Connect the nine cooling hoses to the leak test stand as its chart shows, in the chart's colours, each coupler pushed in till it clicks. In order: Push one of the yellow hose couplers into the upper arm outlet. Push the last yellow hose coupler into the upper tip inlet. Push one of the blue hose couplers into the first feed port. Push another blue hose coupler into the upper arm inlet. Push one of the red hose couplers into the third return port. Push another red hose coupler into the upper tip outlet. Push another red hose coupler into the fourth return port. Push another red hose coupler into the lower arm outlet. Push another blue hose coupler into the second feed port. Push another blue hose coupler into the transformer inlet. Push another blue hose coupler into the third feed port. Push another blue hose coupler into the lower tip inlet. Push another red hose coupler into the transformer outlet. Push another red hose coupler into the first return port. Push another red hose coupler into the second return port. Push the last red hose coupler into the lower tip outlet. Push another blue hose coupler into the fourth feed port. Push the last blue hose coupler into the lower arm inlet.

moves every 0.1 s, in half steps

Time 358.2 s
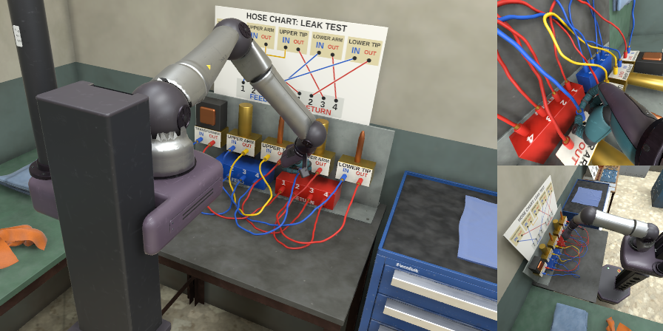C528 R550672559549573548414531540005t517532608i518557610m507545562r490544555l478542550e491558517

R505500509
R506500507
R504498506
R504498506
R504498506
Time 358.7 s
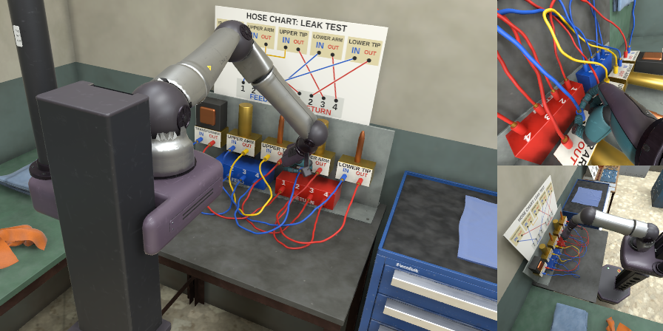C528 R551672561548573549413531538005t517532608i518557610m507545562r490544555l478542550e492560517

R504498506
R506498507
R504498506
R502498505
hold
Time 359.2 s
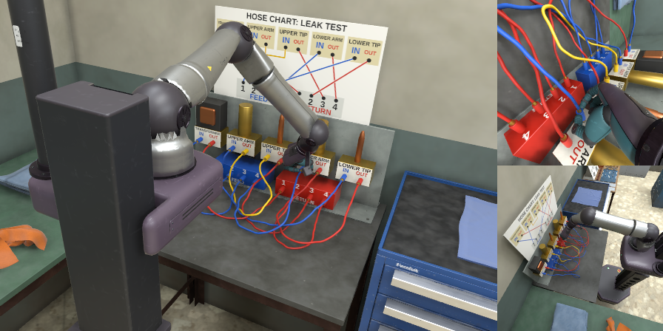C528 R552672562548573549413531538005t518532608i518557609m507545562r490544555l478542550e492560517

R501498503t499508494i503485491
Rt499511493i503484489
Rt500512492i504482488
Rt500514491i504481486
Rt500516490i504479485
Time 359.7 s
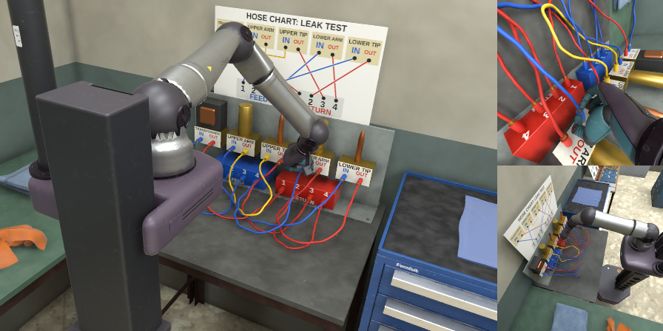C528 R552672562548573549413531538004t518532607i518557609m507545562r490544555l478542550e492561517

R503498503503498499500t501522485i506475479m500500501r500499500l500500501
R506496511504494500500t501523484i506474478
R509496516507490498500
R510494519508486497500
R509496516508484497500
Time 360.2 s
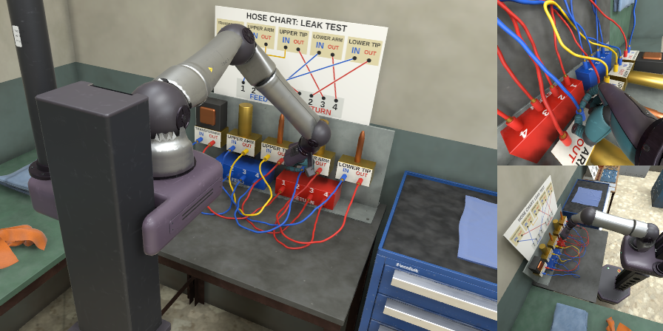C528 R553672563546572552412531536004t518532607i519558609m507545563r490543556l477542551e494562516

R508494518507484498500
R509492521504486500500
R507492520499488502500
R508492518497492503500t501523484i505474480l501500500
R506492517493496502500
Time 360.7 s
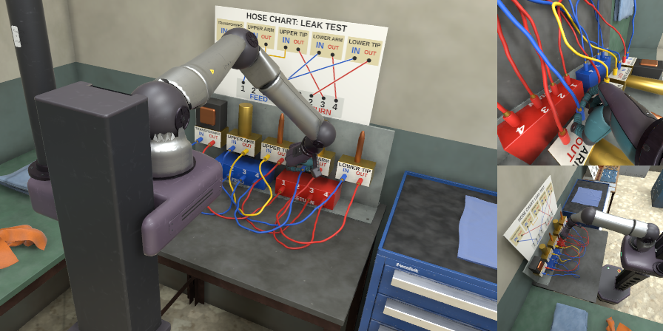C528 R554672564542571556409530528003t521533607i519558609m507545563r490543556l478542551e496564516

R505494519493500502500
R505496515490502503500
R505496515492502503500
R507496516492502503500
R507496516493502502500
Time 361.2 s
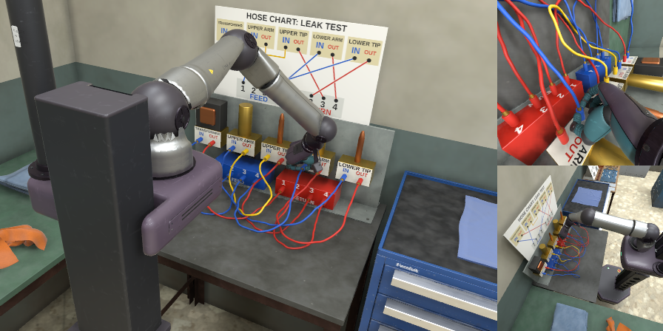C528 R554672566540575552409530527003t522533606i519557608m507545563r490543556l478542551e495565516

hold
hold
hold
hold
R502498501500502500500t499519489i504478486
R501496503500504500500t499508496i501491495
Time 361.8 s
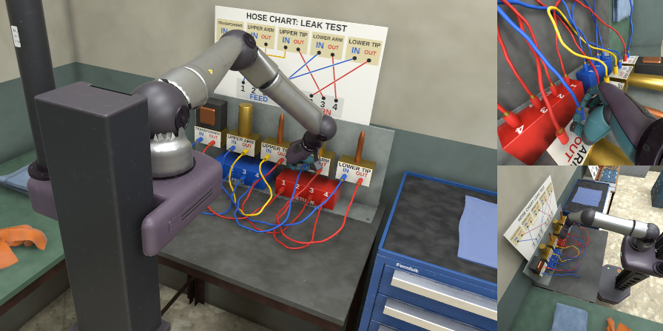C528 R554672565540576550409530527003t522533607i519557609m507545563r490543556l478542551e495565516

R500496500501506498500t500499500i500501500
R499496497t500497500i500503500
R497498497503504499500t500494501i500504500
R496496494502504501500t497490501i499510499m500499504r500499502l500499502
R491482484t496492501m500498507r500498506l501498506
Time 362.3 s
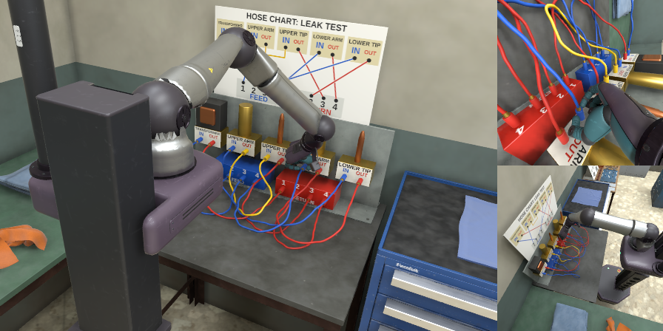C528 R554671565542576550410531530015t521525608i518565608m507544565r490542557l478541552e494563517

R486464471t496499499i499505499m500498508r500499505
R477440450m500500506r500499503l501498504
R469424432m500500504r500498503l501499503
R460416416498498499500r500498503
R454414404m499500502r500499503l500500502
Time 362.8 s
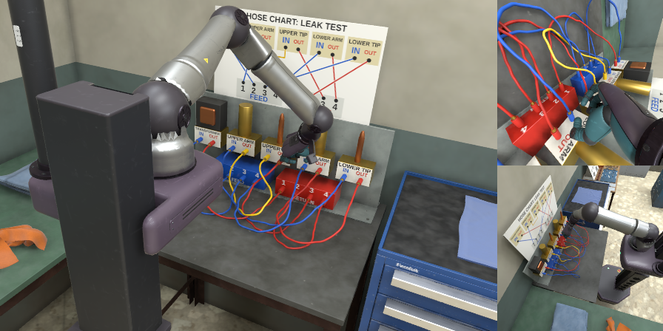C528 R548659555543576550410531530015t518526606i517568607m507543573r490539564l479539558e490551515

R450418397497496501500
R449422394r500501502l500500501
R453430400
R458440410499498502500
R466452428
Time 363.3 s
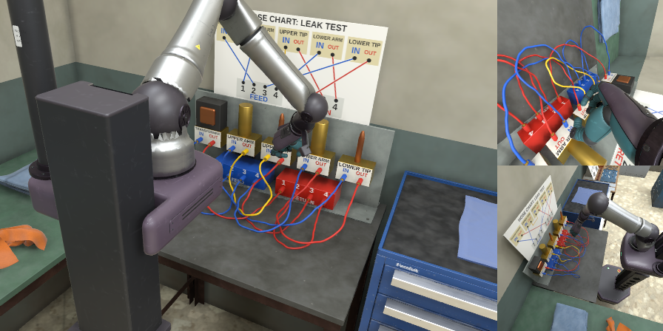C528 R539646536541576550409531529015t518526606i517568607m506543574r490540566l479539559e483534510

R474466447499498502500
R485478468
hold
hold
hold
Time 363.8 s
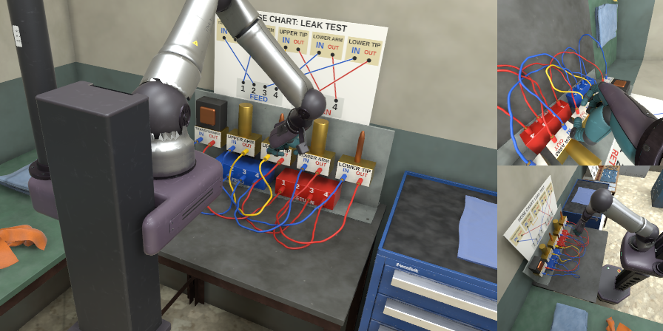C528 R537642531541576550409530528015t518526606i517568607m506543574r490540566l479539559e481529507

hold
hold
hold
hold
hold
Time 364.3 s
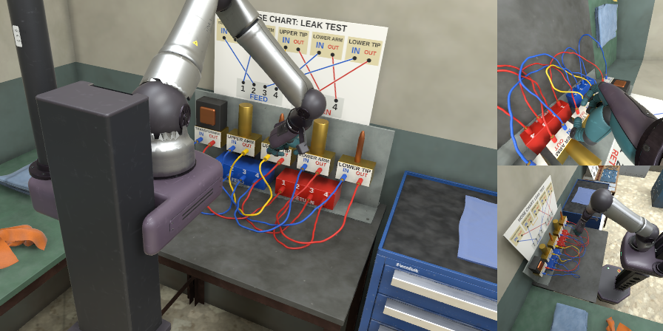C528 R537642531541576550409530528015t518526606i517568607m506543574r490540566l479539559e481529507

hold
hold
hold
hold
hold
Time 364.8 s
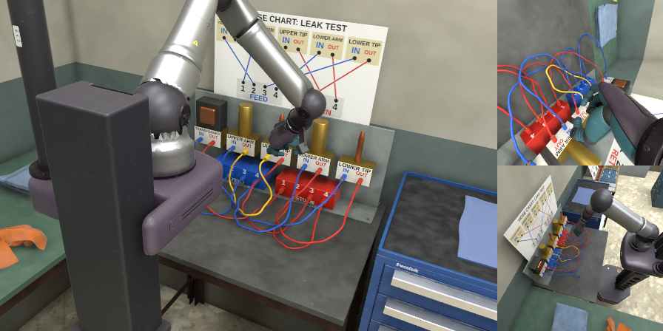C528 R537642531541576550409530528015t518526606i517568607m506543574r490540566l479539559e481529507

done
